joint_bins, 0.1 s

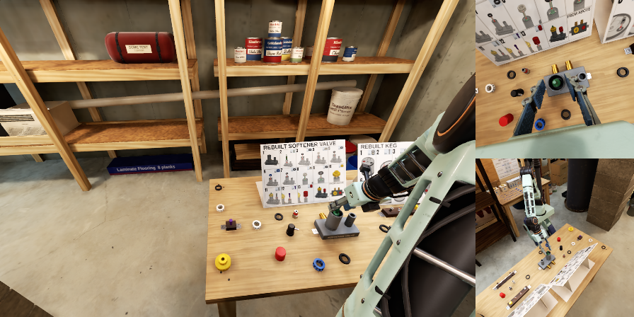R joints 51 22 8 116 36 27 106, 464 -295 152, 45 1 -89, 1 -100 0, 50. Torso joints 301. Base. Camera 9 127 697, 83 -7 -56, -8 -100 0

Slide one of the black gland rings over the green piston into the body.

125 123 128 126 119 132 120 92 128 128 128 128
